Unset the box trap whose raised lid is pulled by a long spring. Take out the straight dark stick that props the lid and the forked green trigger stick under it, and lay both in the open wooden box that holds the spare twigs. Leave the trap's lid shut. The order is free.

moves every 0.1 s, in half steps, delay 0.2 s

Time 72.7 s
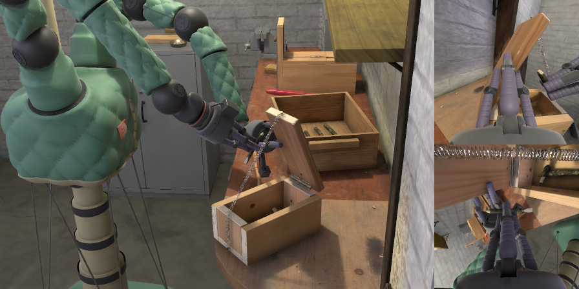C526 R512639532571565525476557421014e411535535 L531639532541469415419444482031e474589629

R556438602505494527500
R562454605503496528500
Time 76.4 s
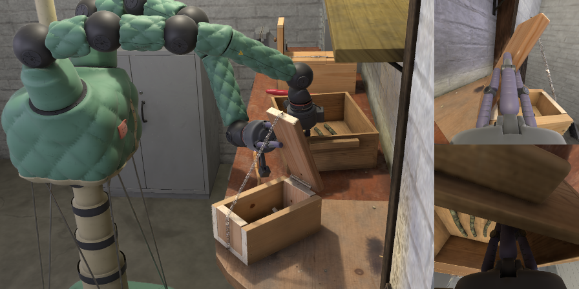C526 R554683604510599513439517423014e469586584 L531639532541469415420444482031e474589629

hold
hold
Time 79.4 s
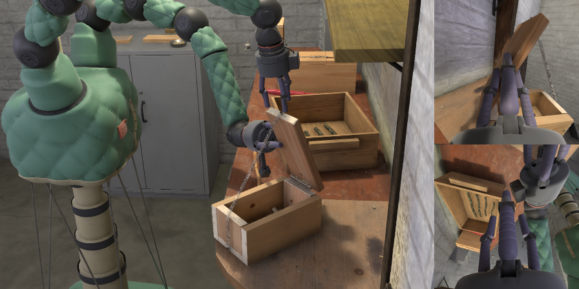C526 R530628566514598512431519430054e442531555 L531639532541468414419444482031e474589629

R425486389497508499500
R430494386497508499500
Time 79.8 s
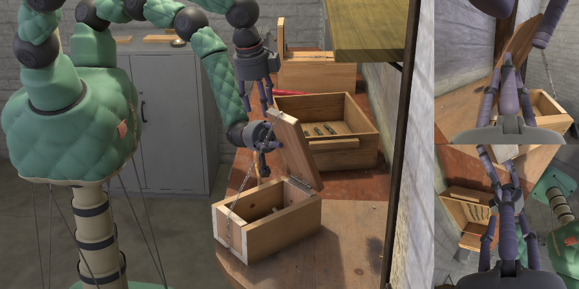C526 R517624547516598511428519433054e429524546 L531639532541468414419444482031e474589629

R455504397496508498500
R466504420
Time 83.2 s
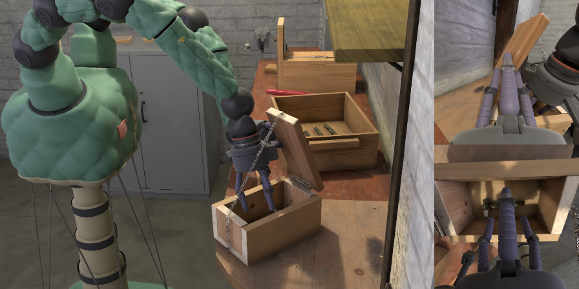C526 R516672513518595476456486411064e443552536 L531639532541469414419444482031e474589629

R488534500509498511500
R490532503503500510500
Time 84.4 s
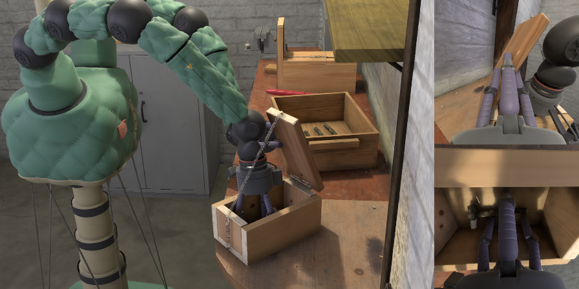C526 R514685512506598484460488409064e447563534 L531639532541469414419444482031e474589629

R498498501500502500460
R497498499500502500462
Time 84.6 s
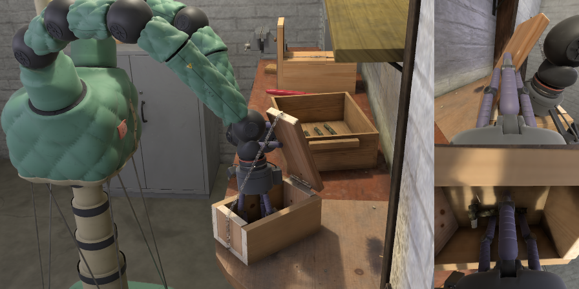C526 R514684512507598484460488409047e447563534 L531639532541469414419444482031e474589629

hold
R497496502
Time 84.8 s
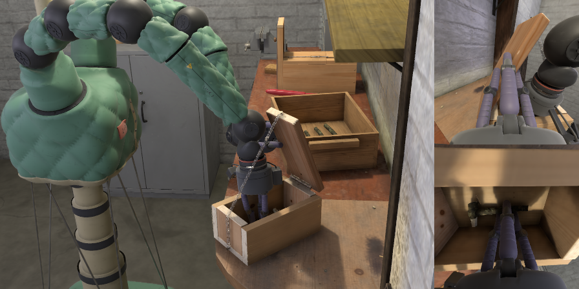C526 R514685512507598484459488409018e447563533 L531639532541469414419444482031e474589629

hold
hold
hold
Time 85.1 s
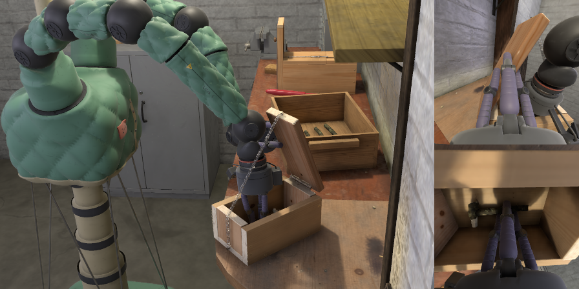C526 R514685512507598484459488410018e447563533 L531639532541469414419444482031e474589629

R501494502496500498500
R504492500492502495500
R511486498488504488500
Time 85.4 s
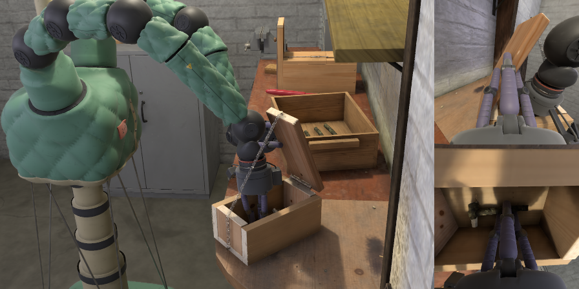C526 R514685512507598484459488410018e447563533 L531639532541469414419444482031e474589629

R512476500485506486500
R507452503482510481500
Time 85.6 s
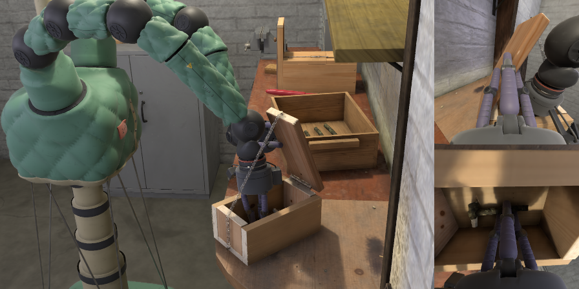C526 R514684512508598482459487410018e447563534 L531639532541469414419444482031e474589629

R497424507481514479500
R478402513485516483500
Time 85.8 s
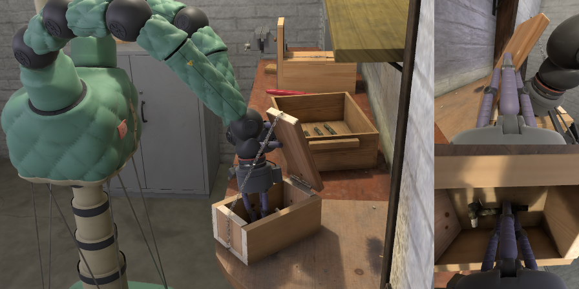C526 R515683511512597478457485411018e447561534 L531639532541469414419444482031e474589629

R460392524493518488500
R448386531501518495500
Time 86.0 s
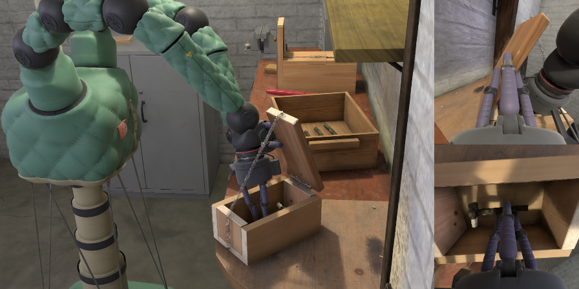C526 R516678512517594471452482414018e444556536 L531639532541469415419444482031e474589629

R443384537508520498500
R445384544512520500500
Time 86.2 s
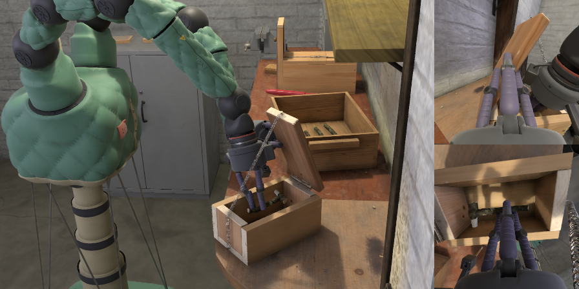C526 R512666514520592467446482418018e437544539 L531639532541468414419444482031e474589629

R449386556515522502500
R464390573518522503500
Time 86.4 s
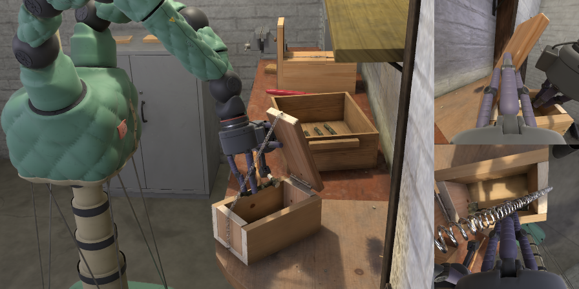C526 R508658516519593468442484420018e434539539 L531639532541468414419444482031e474589629

R481396586520520502500
R504410600523520503500 L497498502500498500500
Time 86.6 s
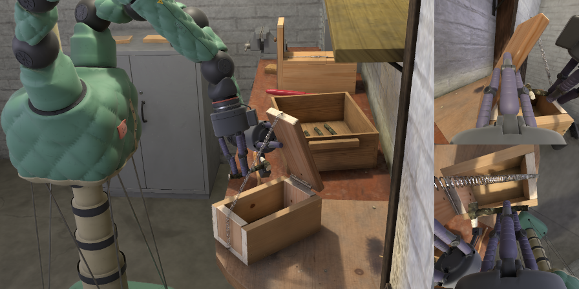C526 R504649520518594470437487423018e429531541 L531639532541468414419444482031e474589629

R523424609524518502500 L493498500504498495500
R544444616525518504500 L485502495509498488500
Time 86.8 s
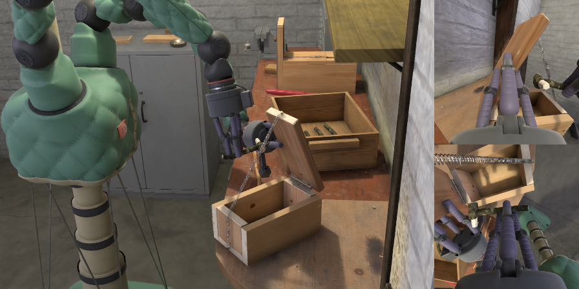C526 R502637529515596475432492428018e423523546 L531639532541468414419444482031e474589629

R557462620525516504500 L478504490512500481500
R569480620525516504500 L473508486518500475500
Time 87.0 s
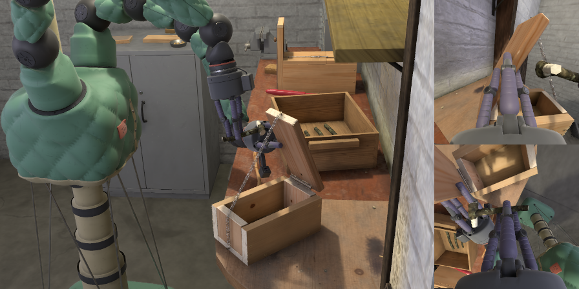C526 R503632536514597480428496430018e423521548 L531639532541469414418445481031e474589629

R575494618524514502500 L469512483520500472500
R578508614524514502500 L468516482523500468500
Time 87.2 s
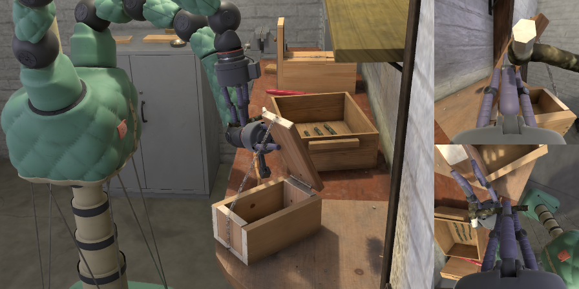C526 R508629546512598486425500434018e426521551 L529639530539470413415451479031e474589629

R578518612523514503500 L468518482523500468500
R578532607523514503500 L471520482523500468500
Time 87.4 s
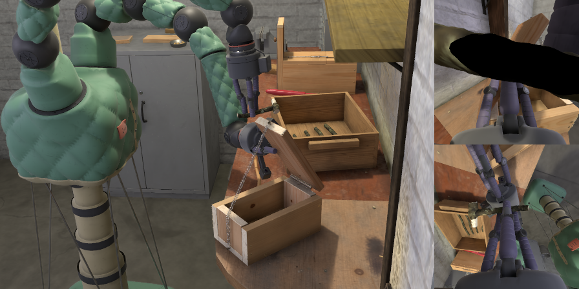C526 R514628556510599493422503438018e432524554 L526641529536472411411461476031e473589628

R579542604522514501500 L472522484521500469500
R577552601522514501500 L473524486521500469500
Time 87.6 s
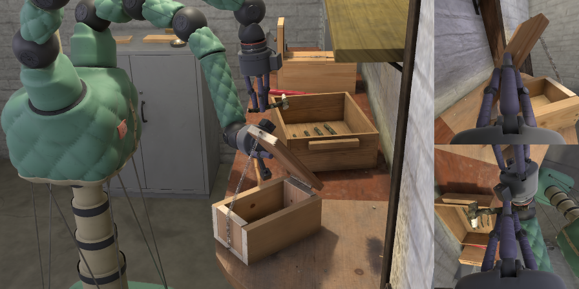C526 R521629566509600499419507442018e438528558 L524642527533475409407473474031e473589628

R576558597523514500500 L475526485523500468500
R575562595523514500500 L476528487523500468500
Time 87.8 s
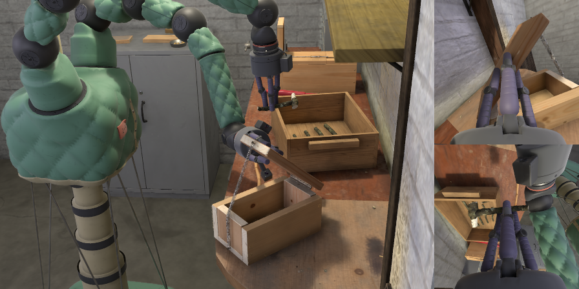C526 R528633575508600505417509446018e445533562 L521645525531478407405484472031e472589627

R572564594523514500500 L478530487523500468500
R568562590521514499500 L482528490520500472500
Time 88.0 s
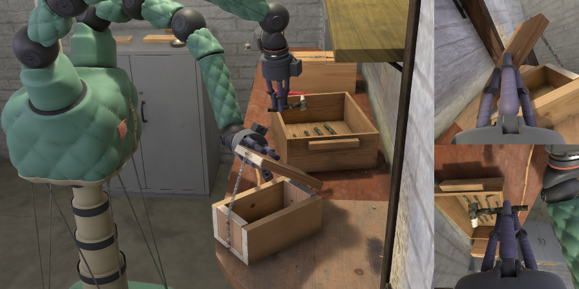C526 R537640585507599513414513451018e455545568 L518648523528482406404500472031e472589626

R560556581518512499500 L484524493518500475500
R544542562515510498500 L488518496512500481500
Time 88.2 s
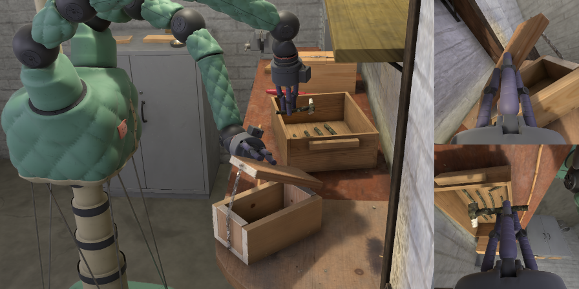C526 R542644591507598518412515455018e457549570 L517650523527485405404509472031e471590626

R530528543511508498500 L492512498509500488500
R513512522
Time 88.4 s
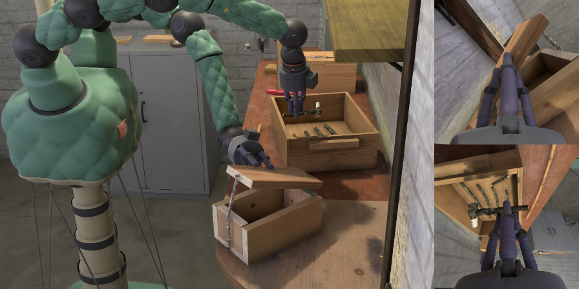C526 R548649599507597523410517459018e462557574 L516653522525489404406519473031e471590626

R503504510
L498496501
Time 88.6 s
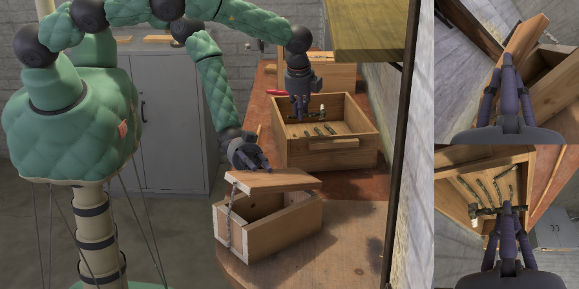C526 R551653603508596527409518462018e464562576 L515655521525491404407525474031e471590625

hold
hold
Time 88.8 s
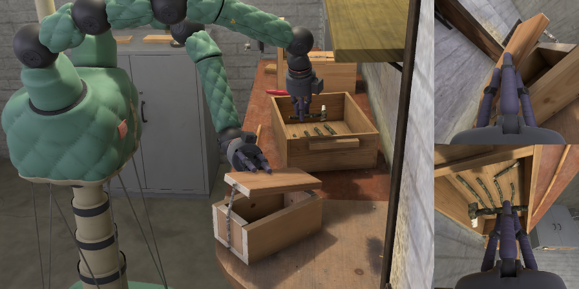C526 R552654604509596528409519463018e464564577 L515655521525491404407526474031e471590625

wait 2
R499498498
R498498497
hold
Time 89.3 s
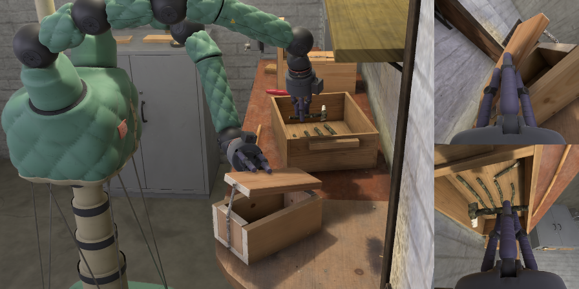C526 R552654604509596528409519463018e464564577 L515655521525491404407526474031e471590625

hold
R497496502
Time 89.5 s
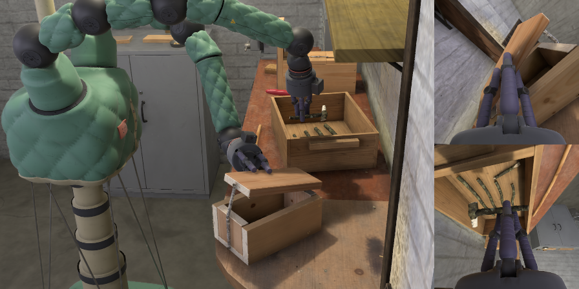C526 R552654604509596528409519463018e465564576 L515655521525491404407526474031e471590625

hold
R498498504
R499508505
R500524507
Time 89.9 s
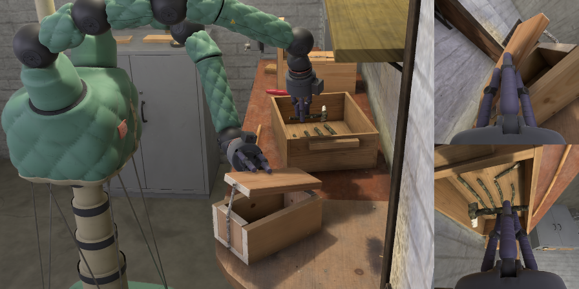C526 R552654604509596528409519463018e464564576 L515655521525491404407526474031e471590625

R504552514502502499500
R507580519502504499500
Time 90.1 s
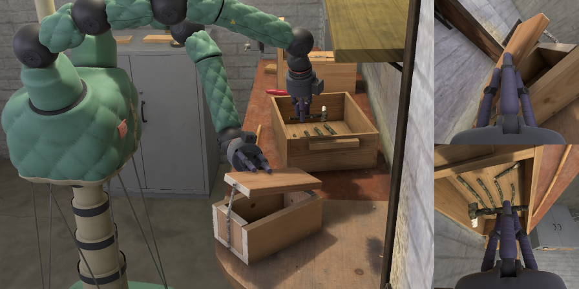C526 R552654604509596528409519463018e465564577 L515655521525491404407526474031e471590625

R507600524503506501500
R506604526502506499500
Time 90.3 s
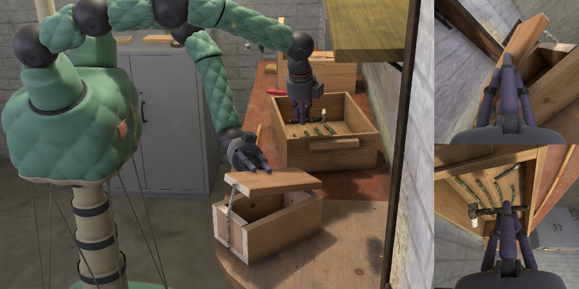C526 R552658605509596528409519463018e465567577 L515655521525491404407526474031e471590625

R503592524502506499500
R501574521
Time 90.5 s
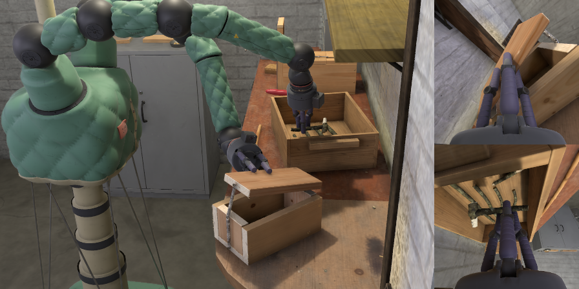C526 R554669607509595529408519465018e468579580 L515655521525491404407526474031e471590625

R499552514499504498500
R499536510499502498513 L498496501498500501537
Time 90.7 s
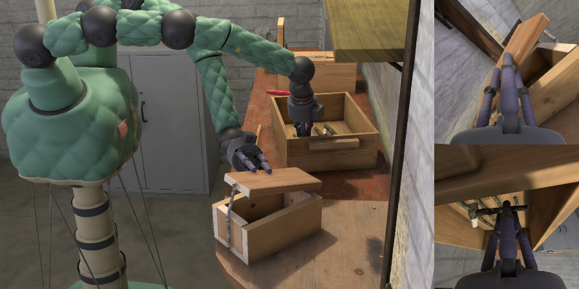C526 R554676609509595529408519467018e468582581 L515655521525491404407526474031e471590625

R497520507
hold
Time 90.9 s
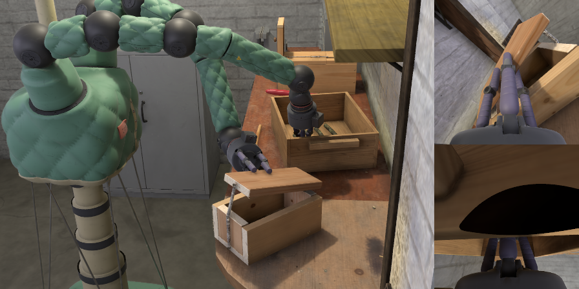C526 R554682610510595529407519468018e468588582 L515655521525491404407526474031e471590625

hold
hold
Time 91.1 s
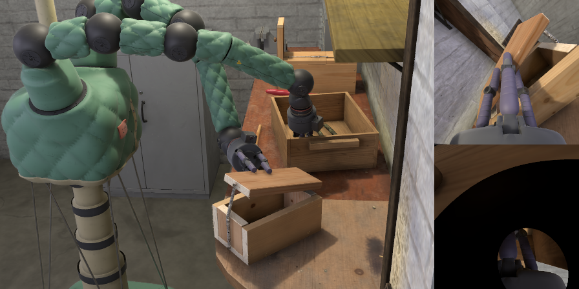C526 R554684611510595528407519468018e468590583 L515655521525491404407526474031e471590625

hold
hold
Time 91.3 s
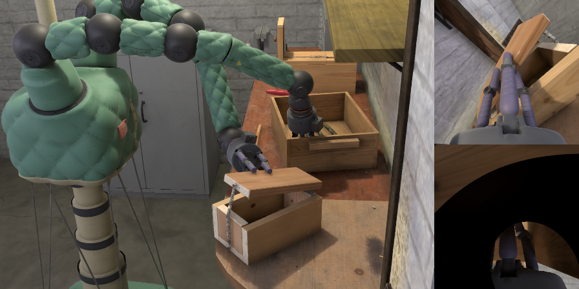C526 R554685611510595528407520468031e468590583 L515655521525491404407526474036e471591625

hold
hold
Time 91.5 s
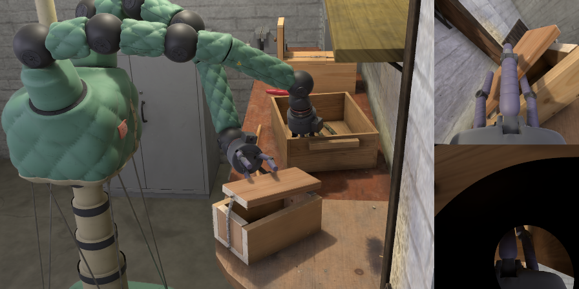C526 R554685611510595528407520468031e468590583 L515655521525491404407526474068e471591625

hold
hold
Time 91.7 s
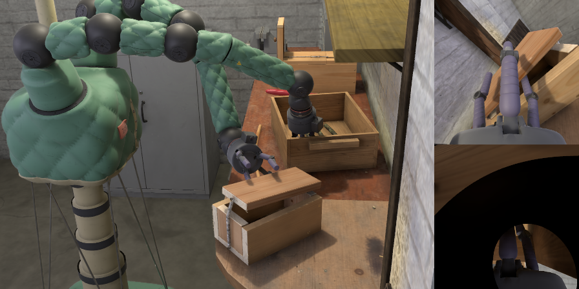C526 R554685611510595528407520468031e468590583 L515655521525491404407526473068e471591625

hold
R494494501
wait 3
